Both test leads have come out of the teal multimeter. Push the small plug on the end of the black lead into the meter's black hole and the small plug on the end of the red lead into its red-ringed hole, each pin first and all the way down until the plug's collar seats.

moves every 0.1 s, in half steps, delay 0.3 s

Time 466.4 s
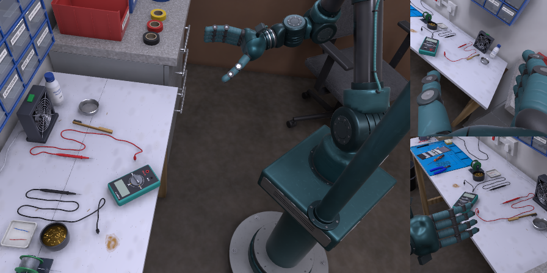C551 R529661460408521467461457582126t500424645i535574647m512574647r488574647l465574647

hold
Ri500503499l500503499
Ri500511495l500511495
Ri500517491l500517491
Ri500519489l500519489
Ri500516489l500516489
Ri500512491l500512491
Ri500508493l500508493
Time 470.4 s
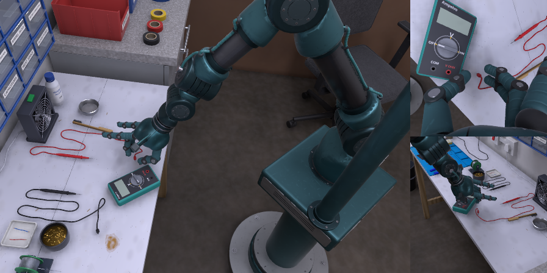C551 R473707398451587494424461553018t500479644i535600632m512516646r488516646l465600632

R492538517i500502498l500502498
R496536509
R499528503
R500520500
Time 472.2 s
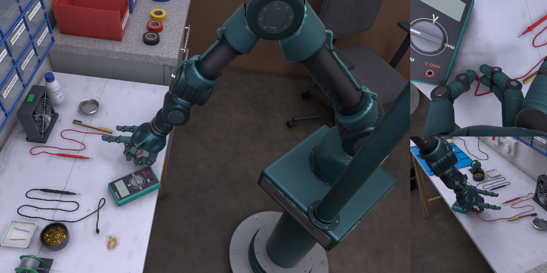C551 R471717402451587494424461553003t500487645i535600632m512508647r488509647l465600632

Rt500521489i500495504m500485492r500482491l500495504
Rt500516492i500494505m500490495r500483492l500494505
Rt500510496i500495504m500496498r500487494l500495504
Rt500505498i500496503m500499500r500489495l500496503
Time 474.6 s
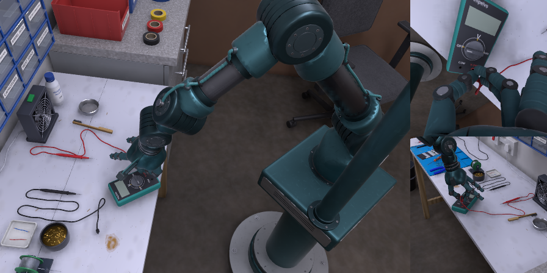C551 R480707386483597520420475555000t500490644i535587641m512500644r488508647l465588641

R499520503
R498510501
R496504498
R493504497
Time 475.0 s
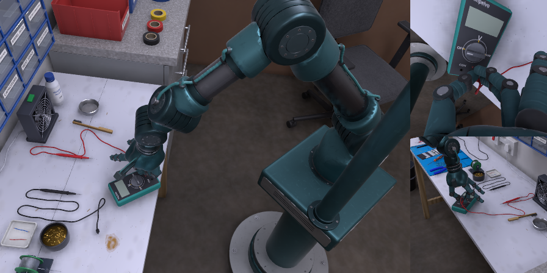C551 R480710387489598516421481558000t500490644i535588641m512500644r488508647l465588641

R493504497
R493502497
R493502497
hold
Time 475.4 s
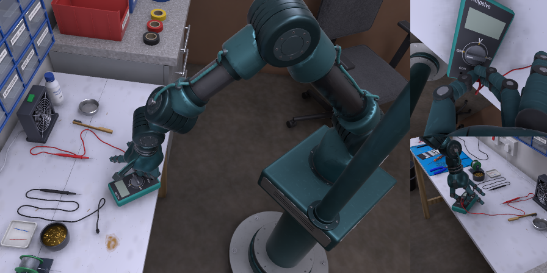C551 R479712386489598516421482558000t500490644i535588640m512500644r488508647l465588641

R498502501
R504500502497500507500
R508500505493500519500
R512498504490500530500t500509496r500489495
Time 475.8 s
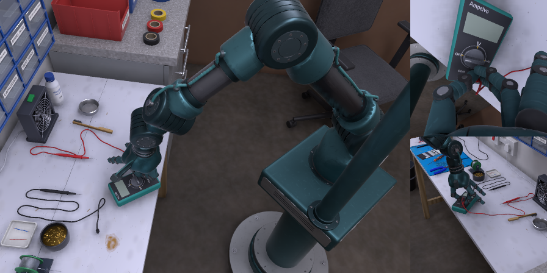C551 R478712386489598516421482558000t500490644i535588640m512500644r488508647l465588641

R515498505488500533500t500510495m500495498r500494498
R514500503488500533500t500512494m500493497r500493497
R513502506488500531500t500513493m500491496r500491496
R509502504491500524500t500515492m500490495r500489495
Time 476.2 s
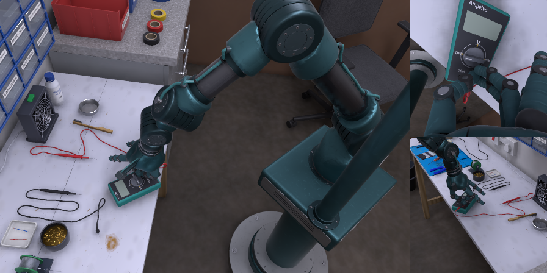C551 R479712386475596511424474559000t500492643i535588640m512501644r488502644l465588641

Rt500517491m500488494r500487494
R502500499t500515492i500499501m500489495r500489495l500499501
Rt500509495i500496503m500494498r500494497l500496502
Rt500503498i500494504m500499500r500499499l500494503
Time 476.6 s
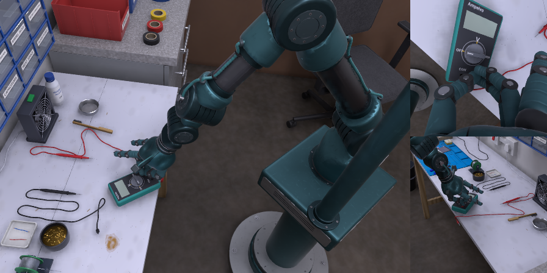C551 R481712387458591504430464562000t500494643i535588640m512501644r488501645l465588641

Rt500498500i500498501m500503501r500502501l500499501
Ri500504497r500502501l500508495
Rt500499500i500508494l500512492
Ri500511493l500512492
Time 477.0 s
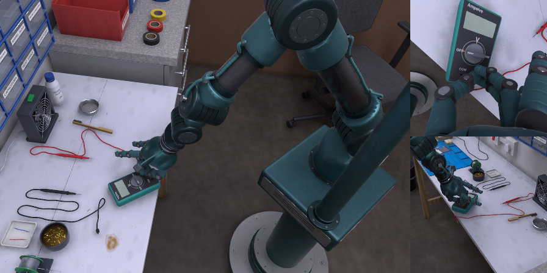C551 R481712387457590504430464562000t500494643i535585642m512501645r488502645l465582644

hold
Ri500508494l500508494
R501496502500502500500i500504497r500501500l500507495
R506484501500504500500t500493501i500507495m500508501r500508501l500508494
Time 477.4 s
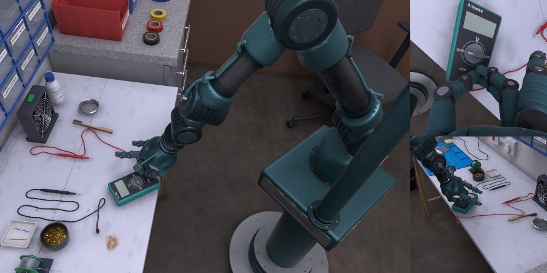C551 R481712387458590504430464562000t500492643i535589640m512503645r488503646l465588640

R515472502498508501500t500484501i500508494m500517501r500516501l500506496
R531466504499510503500t500481501i500506495m500521501r500521501l500508493
R546470509499512503500i500504497l500505496
R554480511499514503500i500505495l500505496
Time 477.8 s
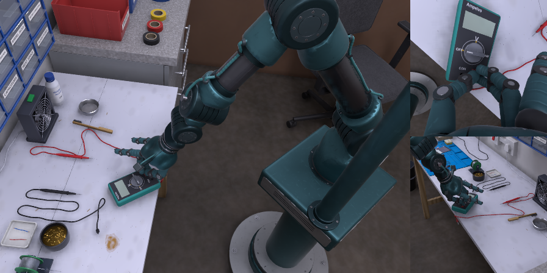C551 R481711387458590505431464563000t500491643i535592638m512505646r488505646l465594636

R555494513498514501500
R551504511498512501500
R543512509500512500500
R529516506501512502500l500501499
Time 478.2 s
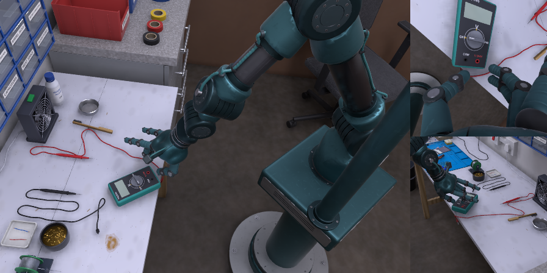C551 R489705389456590507437464568032t500475644i535599632m512525647r488525647l465602630

R515516502
R506510501500504500500
hold
R500500500
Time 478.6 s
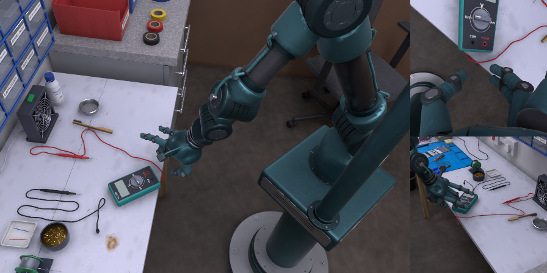C551 R498707391456589511444463574036t500472644i535602629m512526647r488526647l465602630

hold
R498500501t500501500m500499500r500498500
R485496507497504499500t500504500m500495500r500495500
R467490515495508496500t500508500m500492500r500491500
R444486527494512494500t500511500m500490500r500494500
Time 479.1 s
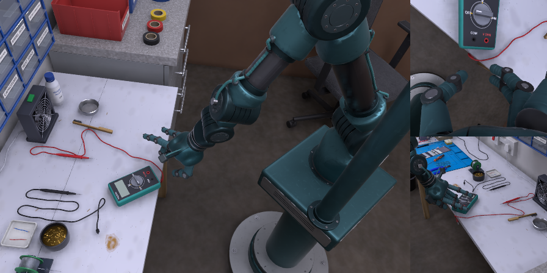C551 R499708391456589511444463575035t500472644i535602629m512526647r488526647l465601630

R428486535493516493500t500505500m500495500r500494500
R420494538490516492500t500505500m500495500r500495500
R418502539490516492500t500502499m500498499r500497499l500501499
R425516534490516492500t500508498i500498502m500493498r500493498l500499500
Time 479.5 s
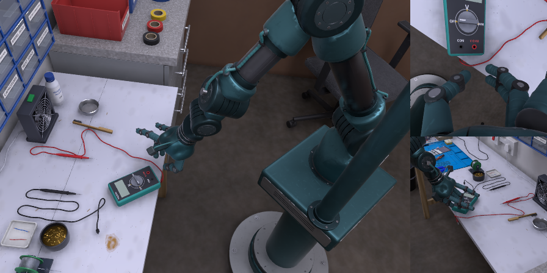C551 R489706396461591511449468580019t500480644i535602629m512517647r488518647l465601630

R438526529490518492500t500502500i500501500m500499500r500499500l500501499
R456532520491516494500t500502500i500500501m500499500r500498500
R475530513492512495500t500507498i500495504m500494498r500494498l500501499
R490522504496506498500t500500501i500499500m500501501r500501501l500504496
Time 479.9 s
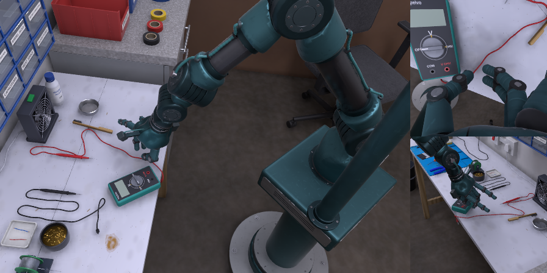C551 R476707402467594509456476586011t500483643i535602630m512513646r488513646l465599632

Ri500502498r500503501
Ri500502498l500504496
Ri500502498l500503498
Ri500503498m500501500
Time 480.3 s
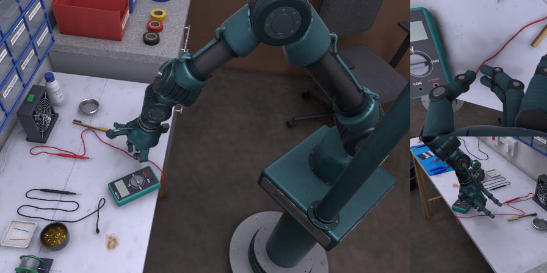C551 R471713404471595508462481590009t500485644i535598633m512512646r488512647l465599632

R501504502i500503498l500504496
R500512504i500504497l500502498
R501522506i500504497
R501530506
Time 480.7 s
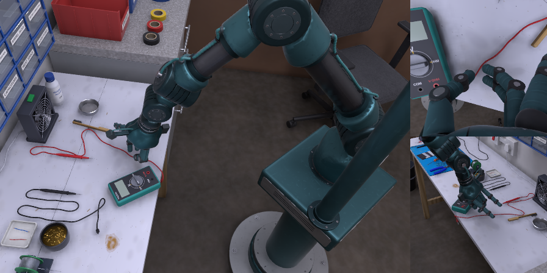C551 R471713404470595508462481590011t500484644i535599632m512514647r488514647l465601630

R500530504
R499526503
R500518500i500502498
hold
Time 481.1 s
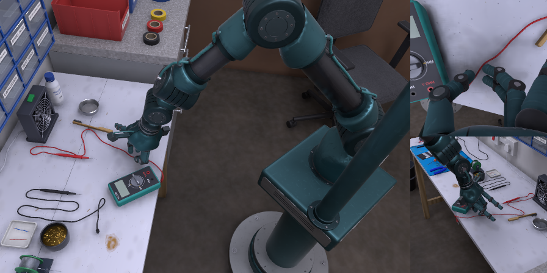C551 R472718405470595508462481590012t500484644i535601631m512514647r488514647l465602629

hold
Rt500498501
Rt500497501
Rt500499501i500502498m500498500r500498500
Rt500503501m500495500r500495500
Rm500495500r500494500
Rt500504501i500502498m500494500r500494500
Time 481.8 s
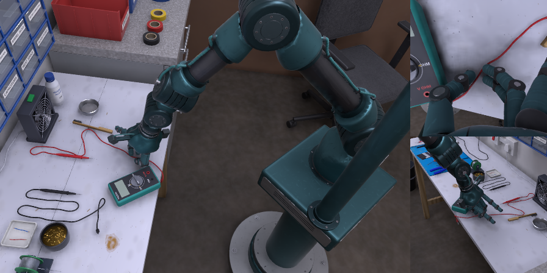C551 R471720405470595507462481590010t500485644i535601631m512514647r488514647l465602629

Rt500504501m500494500r500494500
Rt500504501m500495500
Rt500504500
Rt500502499m500497499r500497499
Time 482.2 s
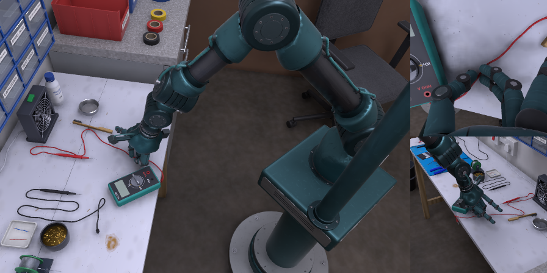C551 R471720405470595507462481590000t500489644i535600631m512507647r488507647l465602629

Rt500505498i500500499m500494498r500494498l500496503
Rt500508496i500497503m500492496r500491496l500494505
Rt500508496i500494505l500494505
Ri500494504l500494505
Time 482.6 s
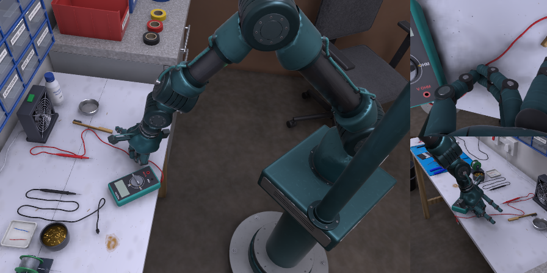C551 R471720405470595508462481590000t500492644i535599632m512504647r488504647l465601630

Ri500494504l500494505
Ri500495503l500493505
Ri500493504l500493504
Ri500493504l500494504
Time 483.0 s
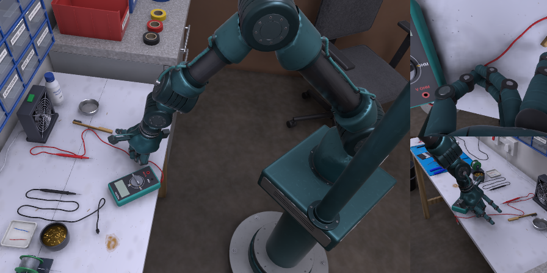C551 R471720405470595508462480590000t500494643i535591638m512502646r488501645l465594636

Ri500493504l500494504
R502500499i500494503l500494504
R500494500l500497501
R500488500i500497501
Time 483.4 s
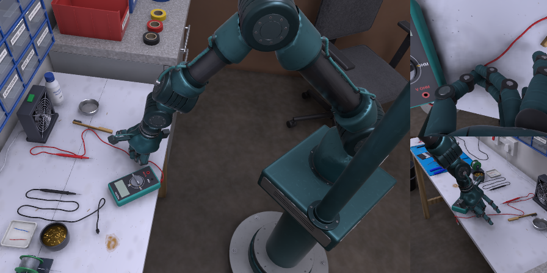C551 R471720405470595508462480590000t500494643i535584642m512502646r488501645l465587641

R500482500t500505498i500497501m500495498r500496499l500500499
R499480498t500504498m500496498r500497498l500497501
R499478498t500505498m500495498r500496498l500495502
R500484500t500506497m500494497r500495497
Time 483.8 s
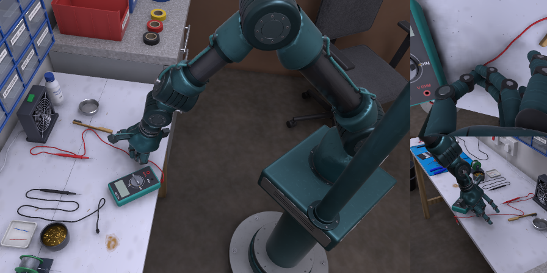C551 R472718405470595508462481590000t500494643i535579644m512502646r488501646l465583643

Rt500507497
R500498500
Rr500495498
Rt500503499i500496502m500497499r500498499l500496502
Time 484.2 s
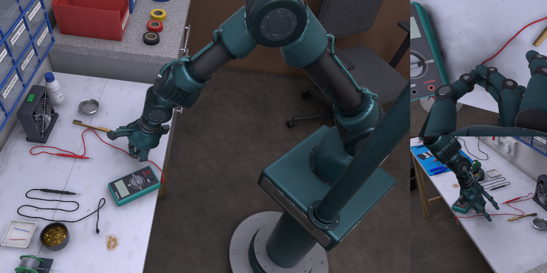C551 R471715405470595508462481590000t500494643i535578645m512502646r488501645l465578645

R503500501502498499500t500501500i500497501m500499500r500499500l500497502
R508494502506488499500t500496500i500506497m500504500r500505500l500506498
R515488502512474500500t500490501i500514493m500510501r500512501l500514493
R526484500522458501500t500487501i500520489m500514500r500515501l500524485
R534486498527446502500i500517489r500512501
R539490495530440503500i500513490l500512490
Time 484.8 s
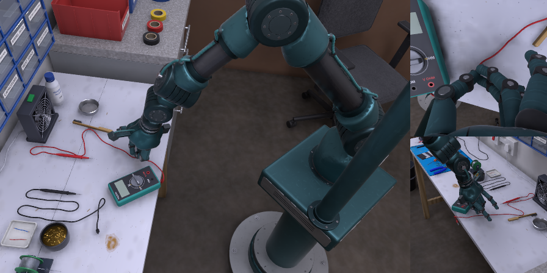C551 R473714405470595509454477586000t500491643i535582643m512506646r488506646l465583643

R540492492530436507500i500508493r500502500
R540498489531436512500l500504496
R541500487530436514500l500502498
R540504485529434517500
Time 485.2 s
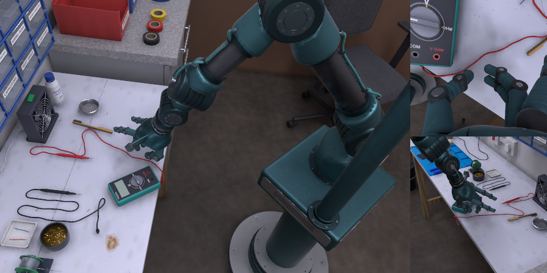C551 R480711405463592514426461556018t500481644i535600631m512517646r488517647l465599632

R537506484526434519500
R538510486521434522500l500502498
R537512484517438525500
R531512486515444524500
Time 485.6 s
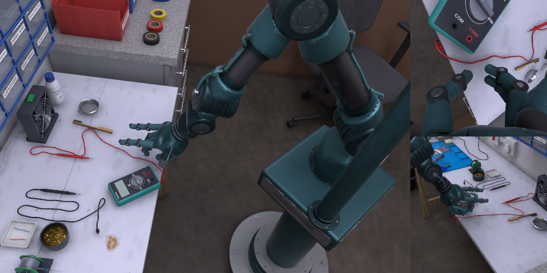C551 R487712402446584511417445510019t500480644i535602629m512518646r488517647l465598634

R525512487511452521500l500503498
R520512490507456519500
R518512491504462518500l500504497
R514512492502464518500l500505496
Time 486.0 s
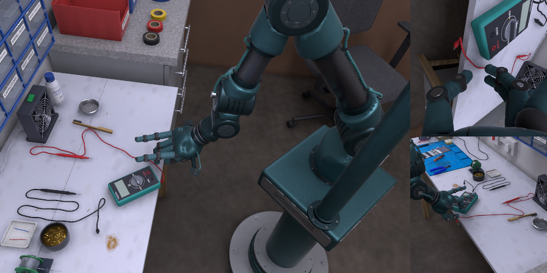C551 R494714398432574495430434472019t500480644i535602629m512518646r488517647l465596635

R513512490501466516500
R511512491501466516500
R510514489499464517500
R506516491497464518500
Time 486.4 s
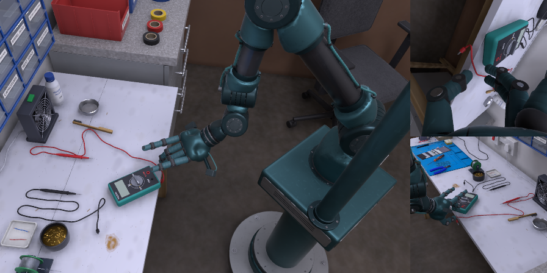C551 R497716396427566480447428454019t500480644i535602629m512518646r488517647l465601630

R505516492494464518500
R502516492496468517500
R500512496497476514500
hold
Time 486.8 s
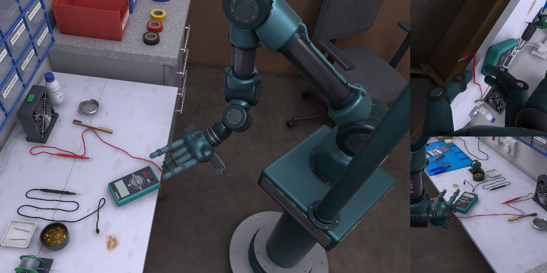C551 R499719394427558464467424444019t500480644i535602629m512518646r488517647l465603629

R500502500497496502500
hold
hold
R496506493
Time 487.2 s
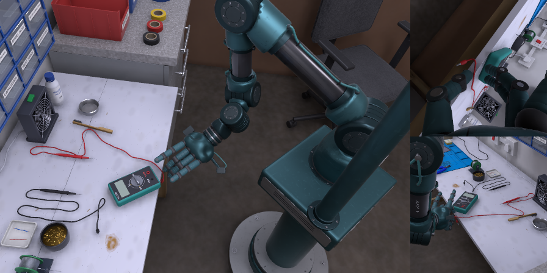C551 R499720393428553456478422442019t500480644i535602629m512518646r488517647l465603629

R491512489
R484516486
R483516487
R485514491
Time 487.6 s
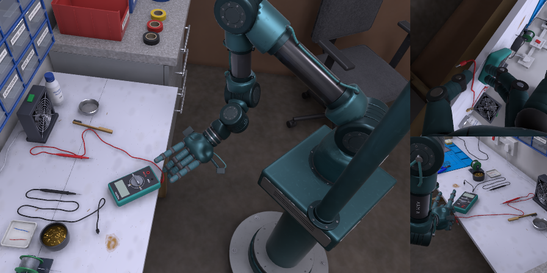C551 R498721392428553455478421443019t500480644i535602629m512518646r488517647l465603629

R489510493
R492504495
hold
hold
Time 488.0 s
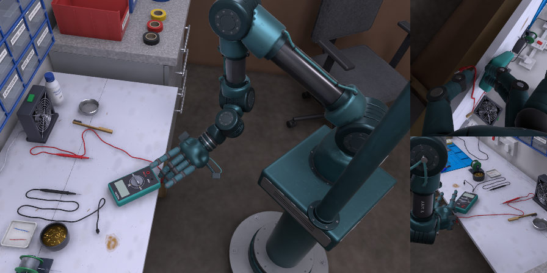C551 R495724390428553455478421443019t500480644i535602629m512518646r488517647l465603629

hold
R498500501t500504500m500497500r500496500
Rt500505500m500496500r500495500
R496498500t500505500m500496500r500495500
Rt500505500m500495500r500494500
R497498499t500505500m500495500r500495500
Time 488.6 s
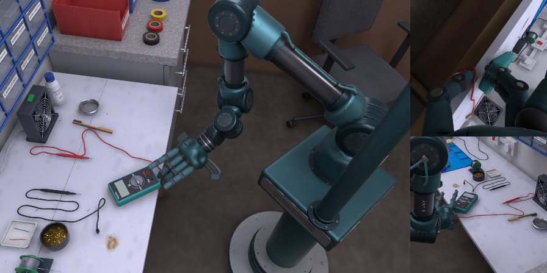C551 R495724390428553455478421443016t500481644i535602629m512517646r488516647l465603629

R498498501t500500499m500495500r500494500
Rt500500499m500495500r500494499
Rm500495500r500494500
Rm500495500r500495500
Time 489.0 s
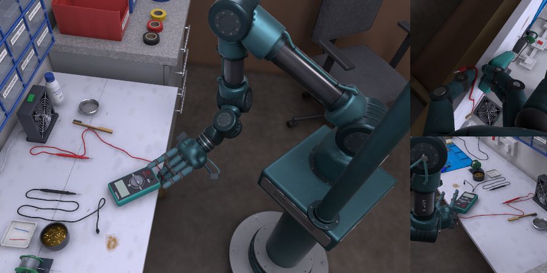C551 R494724390428553455478421443007t500484645i535602629m512511646r488509647l465603629

Rm500495500r500495500
Rm500495500r500500499
Rm500499500r500497499
Rt500507498i500498502m500497498r500494497l500498502
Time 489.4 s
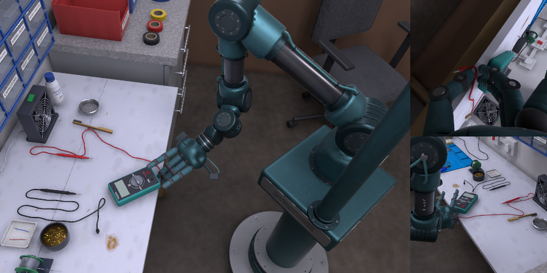C551 R494724390428553455478421443004t500483645i535602629m512505647r488504647l465603629

R502498499t500512496i500495504m500494497r500490496l500495504
R503496501t500514495i500494505m500492496r500488495l500494505
Rt500514494i500494505m500494497l500494505
R504494500t500515494i500494505r500488494l500494505
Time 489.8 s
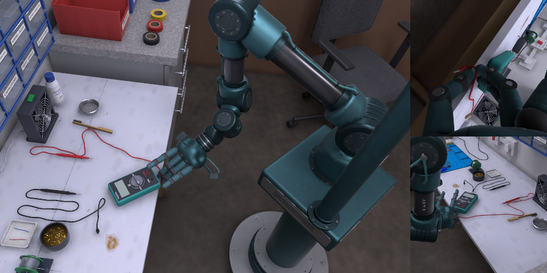C551 R494724390428553455478421443002t500483645i535602630m512501646r488504647l465602630

R504492500i500493505l500494505
R504490500i500493504l500493505
R504490500i500493504r500489495
R504488500i500493504
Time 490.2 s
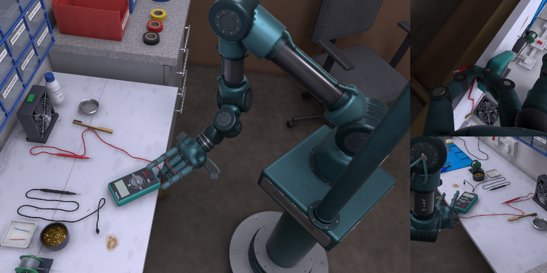C551 R494723390428553455478421443000t500482645i535594636m512495643r488503647l465595636

Rt500517493i500493504m500499500l500498501
R506488501i500493503l500498501
Ri500494503l500498501
Rt500519492i500495502l500497502
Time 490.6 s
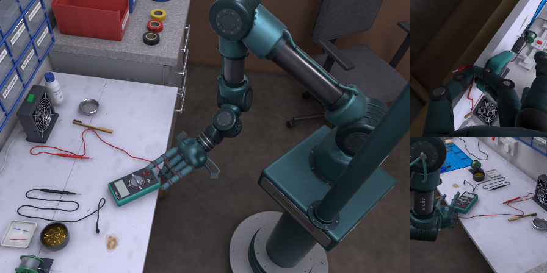C551 R494723390428553455478421443000t500480646i535586641m512495642r488499645l465589640

Ri500497502m500499500r500492497l500496502
hold
hold
R507496503t500520492l500498501
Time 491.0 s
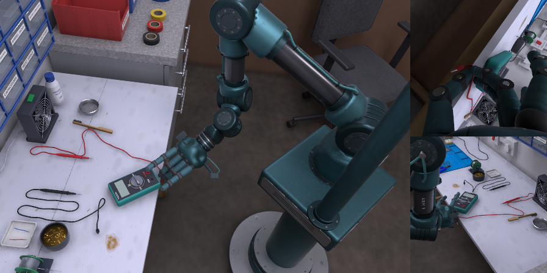C551 R494723390428553454478421443000t500480647i535578644m512494642r488498645l465586642

R508498502r500493496l500497501
R511500503
R512500500
R513498499m500499500l500497501
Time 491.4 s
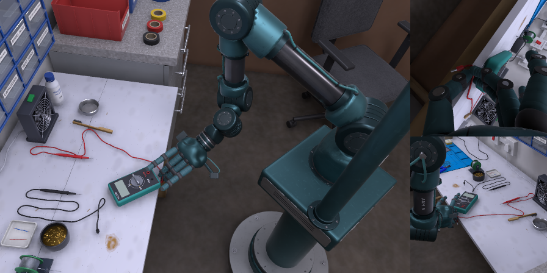C551 R495723390428552454478421443000t500480647i535577645m512493642r488498646l465582644

R509500499t500512495i500501499m500499500r500493497l500499500
R507500500t500512494i500502499m500498499r500492496
R507498500t500513494i500501499m500497498
R506496499
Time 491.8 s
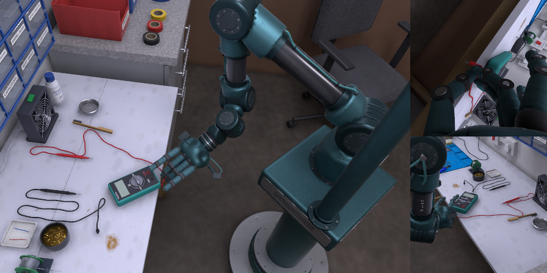C551 R497723390428553455478421443000t500486645i535577645m512495643r488499646l465578645

R506496499i500499500m500497499l500499501
hold
R503498501i500500501
hold
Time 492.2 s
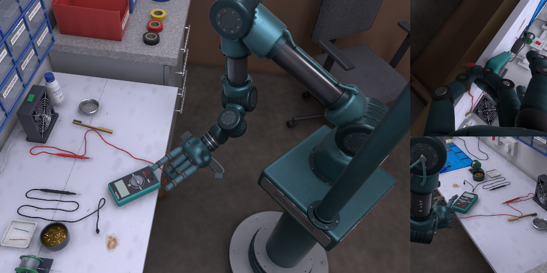C551 R498722390428553455478421443000t500487644i535578644m512495643r488498646l465579644

hold
Ri500499500
hold
R498494501497500499500
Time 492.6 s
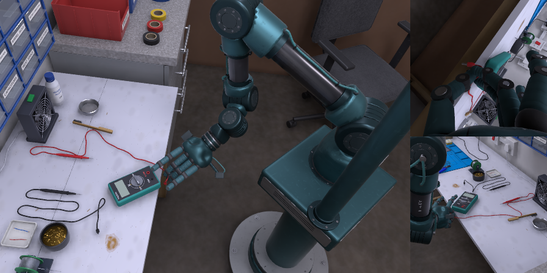C551 R498722390428553455478421443000t500487645i535578645m512495643r488498646l465578645

R498482501491500501500
R498468501484498501500
R497456502479498501500
R491450505479500501500
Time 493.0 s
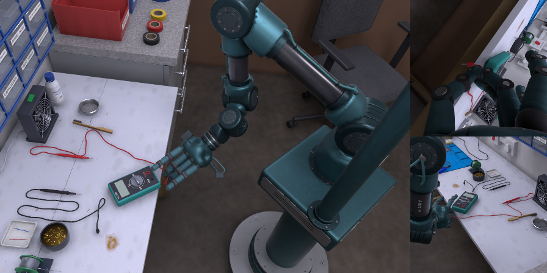C551 R498720390428552454478420445000t500487644i535577645m512495643r488498646l465578645

R488448507479500501500
R485450509477500500500
R479452511477498500500
R471460513478498502500
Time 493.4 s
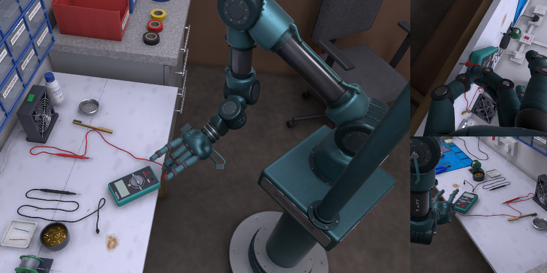C551 R497711390428545447478413456000t500487644i535577645m512495643r488498646l465578645

R463470516478500502500
R460488515478500502500
R462506511478500502500
R471520511479500501500
